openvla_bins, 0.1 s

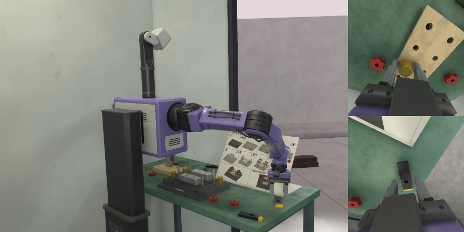R 472 364 1481, 3 99 13, 97 0 -23, 48. L -22 298 2064, 4 99 13, -49 13 -86, 46. Base. Camera 613, -4 -99 -13

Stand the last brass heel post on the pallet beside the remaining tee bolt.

128 128 128 128 128 128 129 128 128 128 128 128 128 0 128 128 128
